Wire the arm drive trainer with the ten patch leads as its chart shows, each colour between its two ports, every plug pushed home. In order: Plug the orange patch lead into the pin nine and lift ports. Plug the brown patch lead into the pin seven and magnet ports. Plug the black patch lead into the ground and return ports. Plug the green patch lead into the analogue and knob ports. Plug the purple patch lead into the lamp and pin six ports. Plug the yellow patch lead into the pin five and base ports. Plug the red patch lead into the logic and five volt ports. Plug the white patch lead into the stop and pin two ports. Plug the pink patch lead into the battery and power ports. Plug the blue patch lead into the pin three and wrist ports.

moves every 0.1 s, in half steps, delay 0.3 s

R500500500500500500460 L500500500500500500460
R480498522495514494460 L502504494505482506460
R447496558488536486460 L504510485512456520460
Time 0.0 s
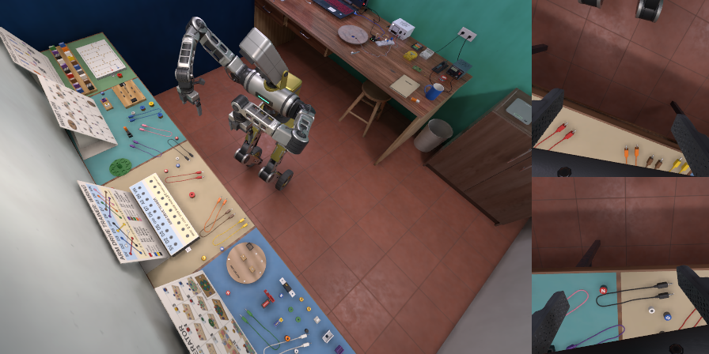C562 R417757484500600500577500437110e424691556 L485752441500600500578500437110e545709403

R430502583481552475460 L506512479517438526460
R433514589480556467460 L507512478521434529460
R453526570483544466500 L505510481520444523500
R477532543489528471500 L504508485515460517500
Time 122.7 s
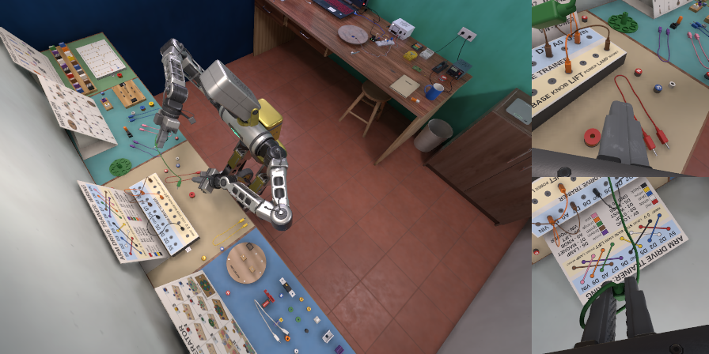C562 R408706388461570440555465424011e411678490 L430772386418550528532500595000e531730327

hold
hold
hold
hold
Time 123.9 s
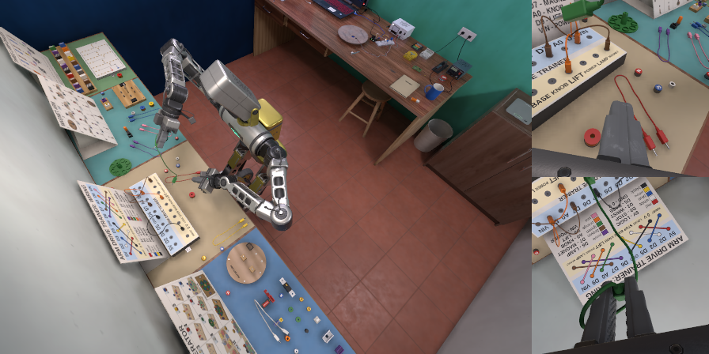C562 R408706388461570440555465424011e411678490 L430772386418550528532500595000e531730327

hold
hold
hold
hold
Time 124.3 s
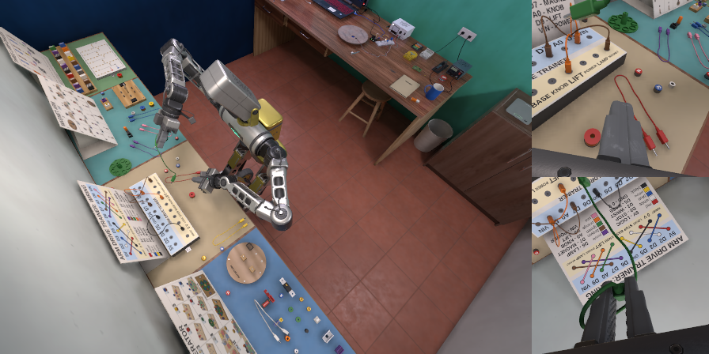C562 R408706388461570440555465424011e411678490 L430772386418550528532500595000e531730327

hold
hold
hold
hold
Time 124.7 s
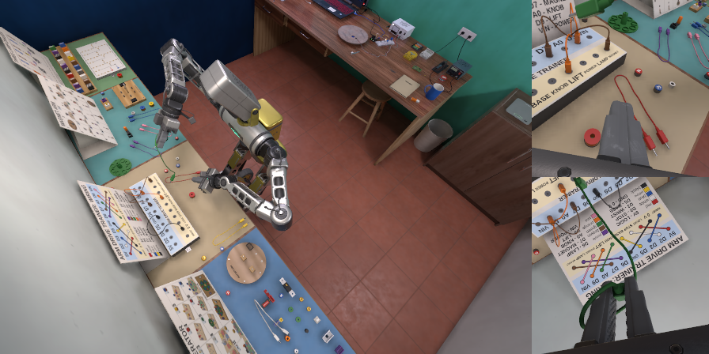C562 R408706388461570440555465424011e411678490 L430772386418550528532500595000e531730327

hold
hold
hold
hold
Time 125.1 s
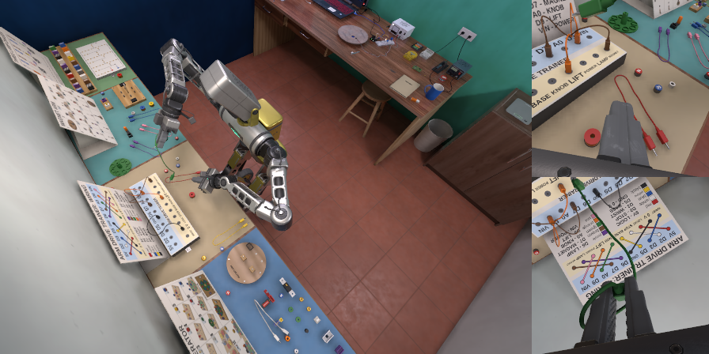C562 R408706388461570440555465424011e411678490 L430772386418550528532500595000e531730327

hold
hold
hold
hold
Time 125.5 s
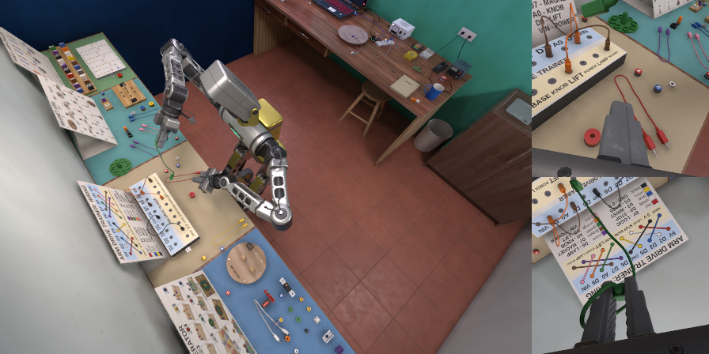C562 R408706388461570440555465424011e411678490 L430772386418550528532500595000e531730327

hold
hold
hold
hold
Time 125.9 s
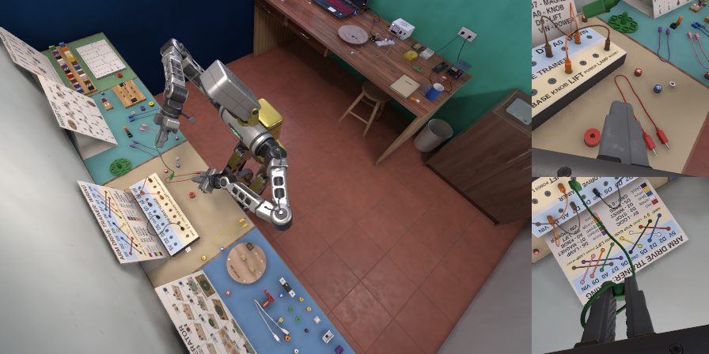C562 R408706388461570440555465424011e411678490 L430772386418550528532500595000e531730327

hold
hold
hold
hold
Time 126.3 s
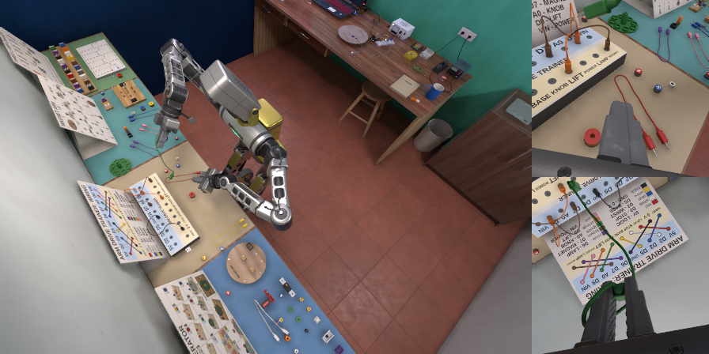C562 R408706388461570440555465424011e411678490 L430772386418550528532500595000e531730327

R500500500505490509500 L513472464496488489540
R500498500508480520500 L528444429494476477500
R500498500510476525500 L537430416494472472500
R501498498510476525500 L533436423495474473500
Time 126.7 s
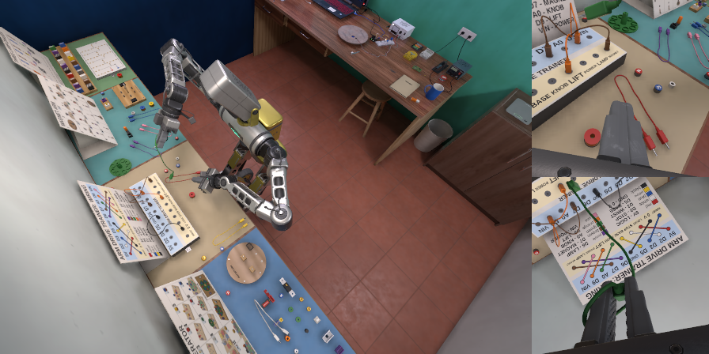C562 R408706388461570440555465424011e411678490 L430772386418550528532500595000e531730327

R499500497512472526500 L521458452497484483500
R499500497515468529500 L509484482499494493500
R498498499517462537500 L502498496
R499498497520456545500e496504507
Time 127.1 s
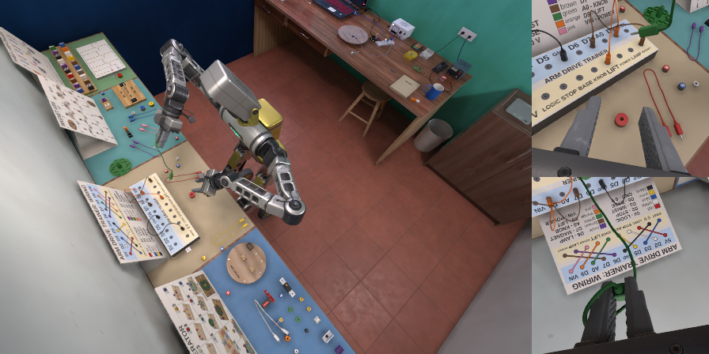C562 R408706388460567438573483434011e409679491 L436758369425566510513500599040e542718331

R499498497520454550500
R499498497522454551500
R501498498522454551500
R501498498522454551500
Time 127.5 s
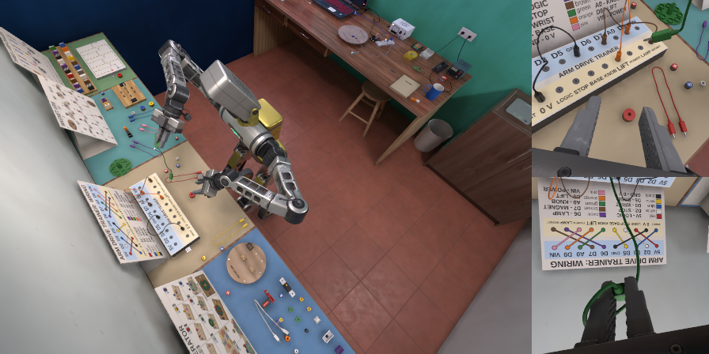C562 R407706387459564435590514458011e408680492 L437757368426567509512500599040e542718331

R501498498522454551500e495506506
R499498497524454552500 Le499494502
R500496496523456554500
R500498496522458555500
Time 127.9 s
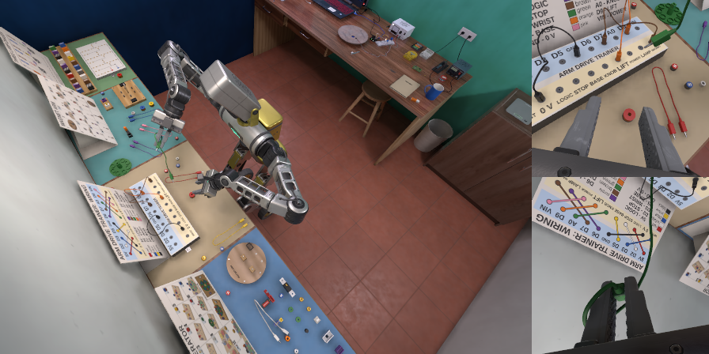C562 R408705387459559431585552494011e406682493 L437757368426567509512500599040e542718331

R499498497522458555500
R499498497522458555500e496506509
R501498498521460557500
R501498498521460557500
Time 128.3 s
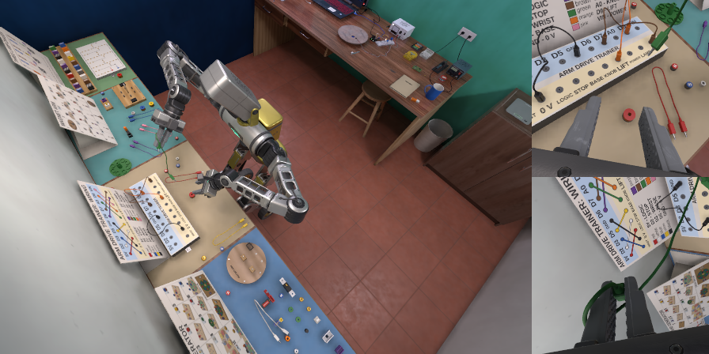C562 R407705386459555427560576524011e405683493 L437757368426567509512500599040e542718331

R499496497521460557500
R499498497521462557500e498502508
R501498498522464560500
R501496498522464560500
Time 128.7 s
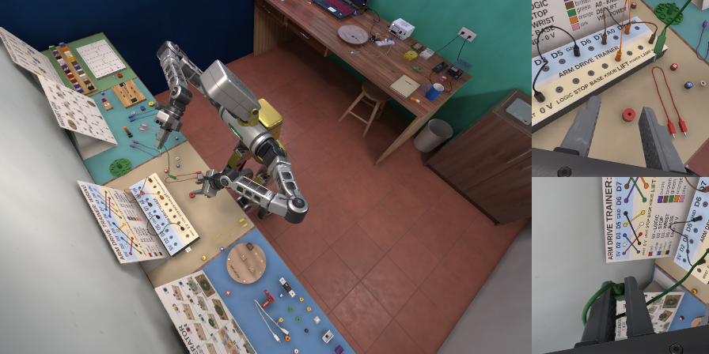C562 R408705386460550424514586549011e404684495 L437757368426567509512500599040e542718331

R499498497522466560500
R499498497519466561500e501500507
R501498498521466562500
R501498498521468562500
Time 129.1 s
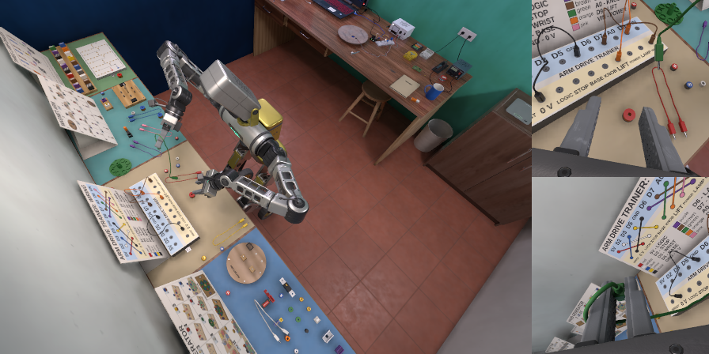C562 R407704385461545420458569559011e403685496 L437757368426567509512500599040e542718331

R499498497521468562500
R501498498521470562500
R500498500520472563500e506496510
R501496498520472563500
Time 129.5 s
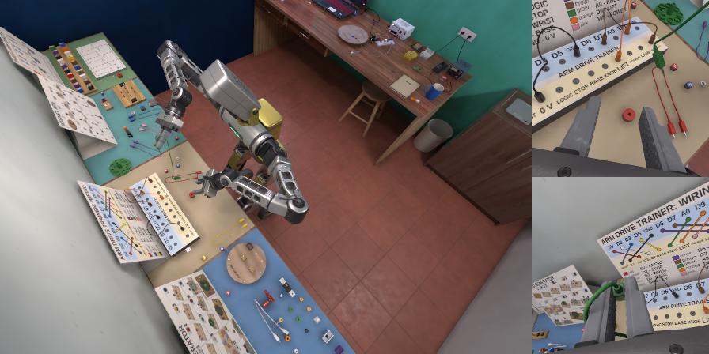C562 R407704384461540417421532552011e403685498 L437757368426567509512500599040e542718331

R501496498520472563500
R499498497520472563500
R499498497519474565500
R501498498518474562500e509494509
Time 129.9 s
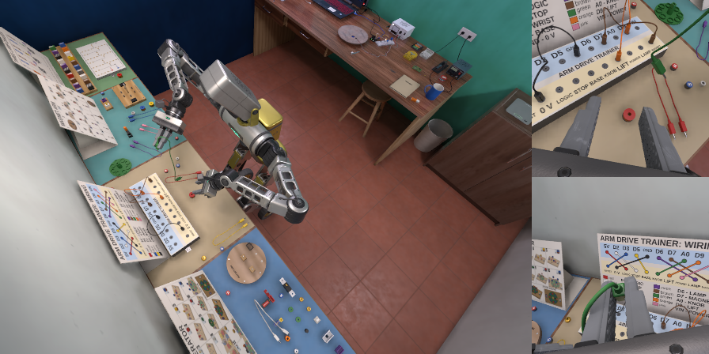C562 R408703384462535414408484535011e404685499 L437757368426567509512500599040e542718331

R501498498515480552500
R501498498512484539500
R501498498510488534500
R500498500508488533500
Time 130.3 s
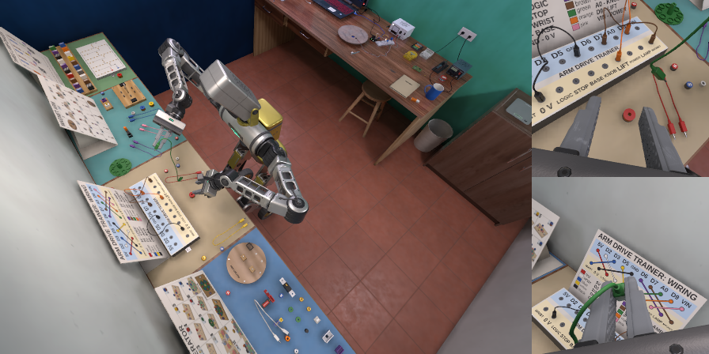C562 R407703384464529412421440513011e406684501 L437757368426567509512500599040e542718331

R500500500508488529500
R500500500508490524500
R500500500505496513500
hold
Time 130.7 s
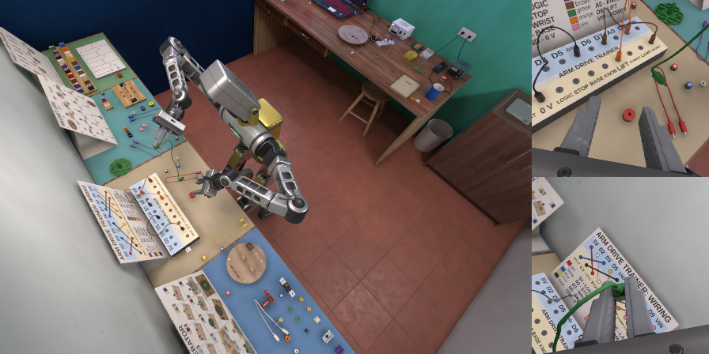C562 R408702383465526410438422501011e406684502 L437757368426567509512500599040e542718331

R500500500500500500500
hold
hold
hold
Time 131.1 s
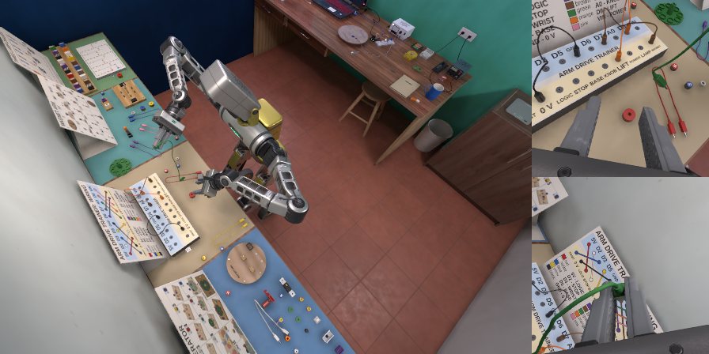C562 R408702383465526410445417497011e406683502 L437757368426567509512500599040e542718331

hold
hold
hold
hold
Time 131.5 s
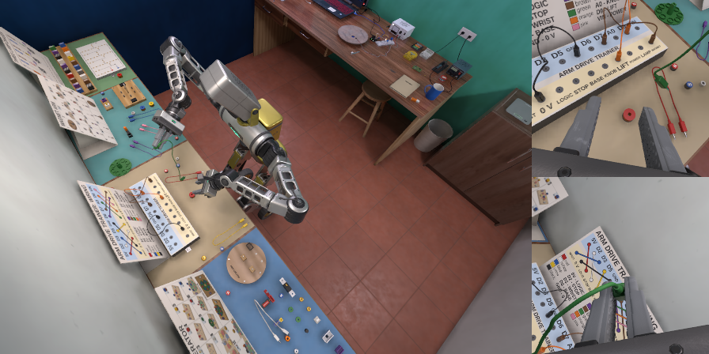C562 R408702383466526410445417497011e406683502 L437757368426567509512500599040e542718331

hold
hold
hold
hold
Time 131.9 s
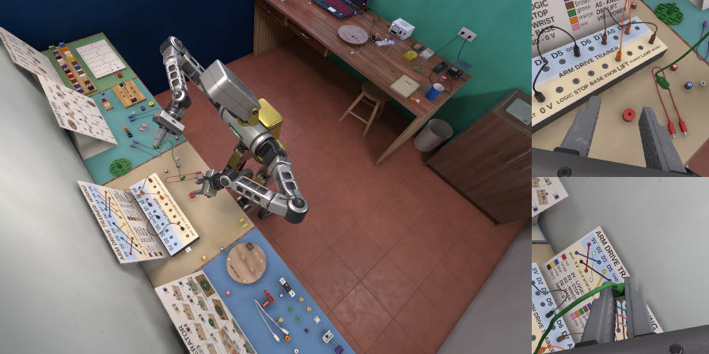C562 R408702383466526410445417497011e406683502 L437757368426567509512500599040e542718331

hold
hold
L485522517523512498500
L473540533547524499500
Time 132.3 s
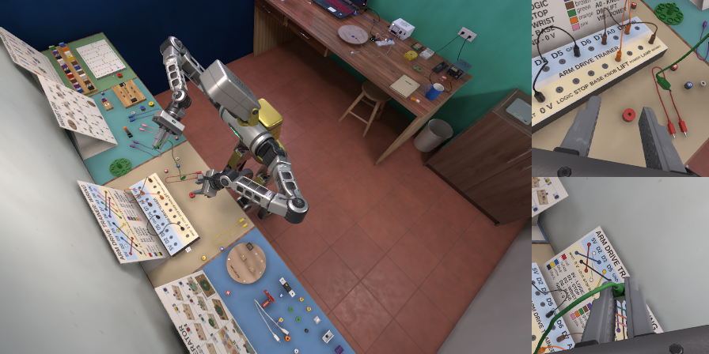C562 R408702383466526410445417497011e406683502 L437757368426567509512500599040e542718331

L466548537558530500500
L466544537560530500500
L465544534558530500500
L468544533555530496500
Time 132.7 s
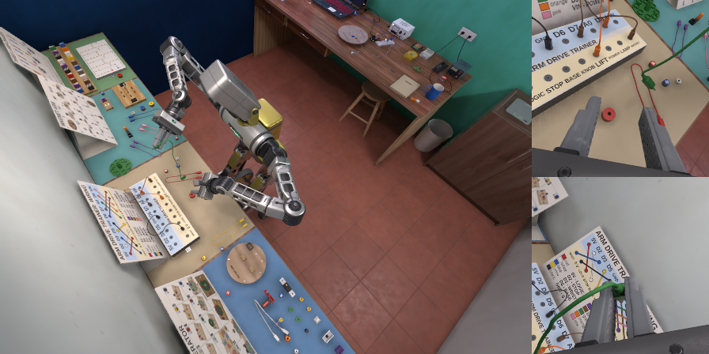C562 R408702383466526410445417497011e406683502 L433764373430562537526474593040e539724329

L469540536555534493500
L468536538555532493500
L464526542540522495500
L458514544521512497500
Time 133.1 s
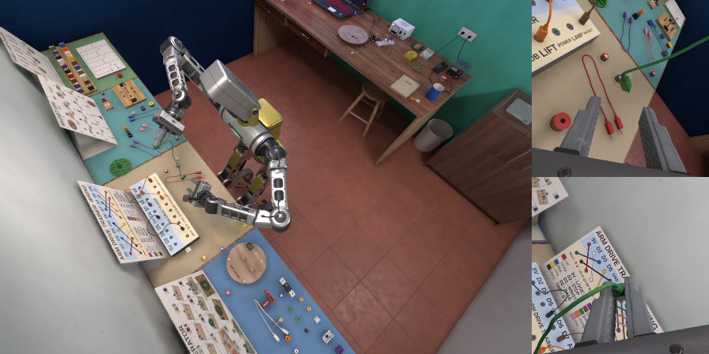C562 R408702383466526410445417497011e406683502 L425773381445541573542439567040e526741326

L462506541509508500500
L472504531506504501500
L486502515503502499500
L494500504
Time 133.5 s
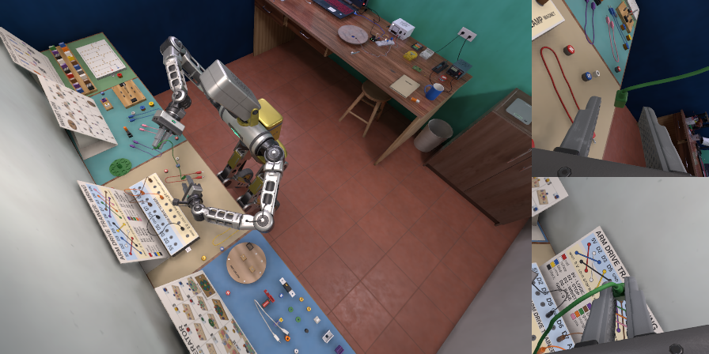C562 R408702383466526410445417497011e406683502 L417776389456526586548426547040e512752329

hold
hold
L500500500500498500460
hold
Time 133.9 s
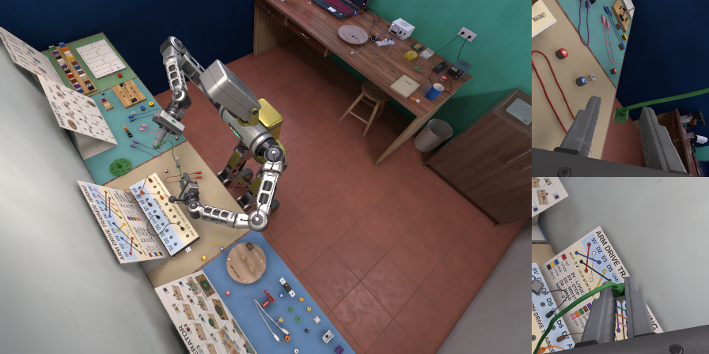C562 R408702383466526410445417497011e406683502 L415777391457525587548425546040e509752330

L502500501500500500500
hold
hold
hold
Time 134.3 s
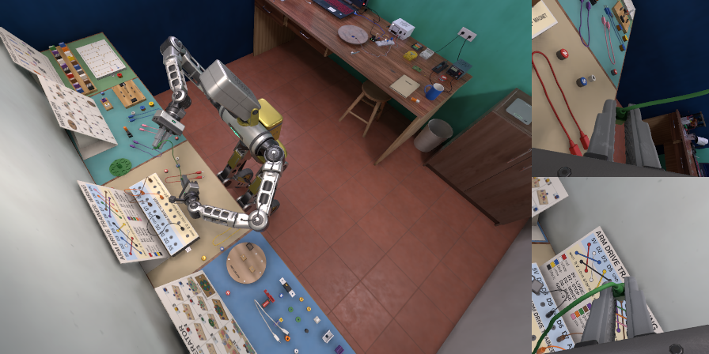C562 R408702383466526410445417497011e406683502 L415777391456525586548425546011e509752330

R496506498501500498500 L505498494
R479538492503506486500 L536492467488492501500
R459572484504512469500 L572482435477484502500
R448590479503514462500 L592476421472482502500
R448592479504516460500 L595476420471484499500e625444499
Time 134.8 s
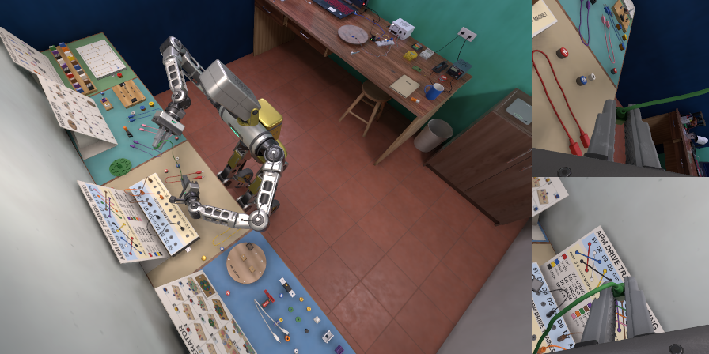C562 R407703383466527410443418497011e406684502 L417777390456525586548425547011e510752329

R447592481506516461500 L592476421471484499500
R449590482506516461500e473530469 L586476420470482501500
R449590482505516462500e474530467 L551484427464478500500
R449592482505518462500 L503490439458476499500
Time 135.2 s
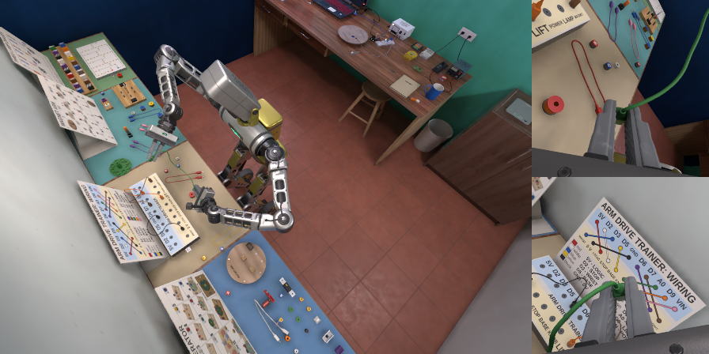C562 R395725378466542416420440503011e398691494 L438771372443543570539440569011e541740328

R447592481505520462500 L442500469460478496500
R447592481507522463500 L397510496466480497500
R447590481508522466500 L374514512468482498500
R448590483508522466500 L373514513470484498500
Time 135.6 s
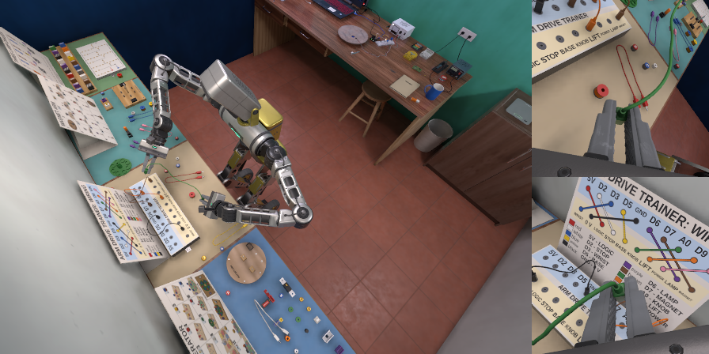C562 R384744374469554422408464512011e392699487 L440769360434560546526461588011e548735330

R452592483507522468500 L373514513470484498500
R456594485505520471500 L376518513470482498500e358454522
R466596488503516477500e489546463 L383534512472484498500
R473598491503512481500e490546466 L398554512474486498500
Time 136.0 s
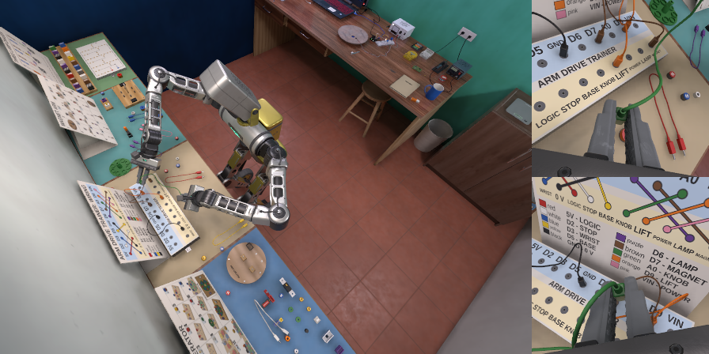C562 R374761371471565429404484524011e389705480 L417771362431568526516479596011e527729327

R485600495503508490500 L434588508483490498500
R492596498502504496500 L471606504
R500560500 L493576501
R500520500 L499530502
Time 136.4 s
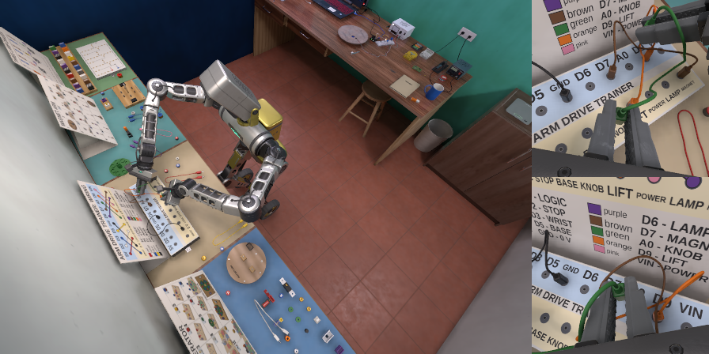C562 R367785368475571434406499535011e386718471 L393783364431572504505499600011e495725334

hold
hold
hold
hold
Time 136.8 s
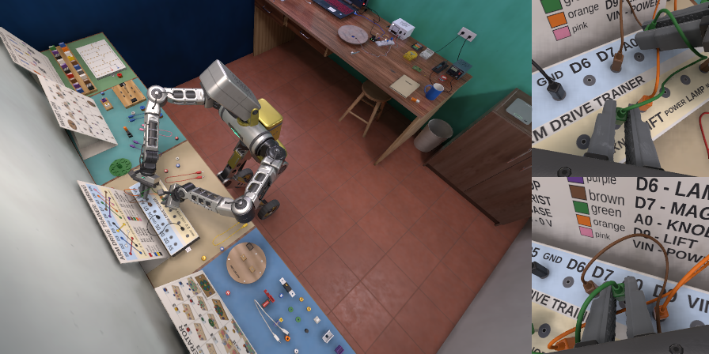C562 R367792368475571435407499535011e385722469 L392792364431572504505500600011e493731334

R502506501 L498508499497500501500
R504514502499500497500 L498516499
R504518502 L498518499
R502516501 L498516499
R501512498 L497512501
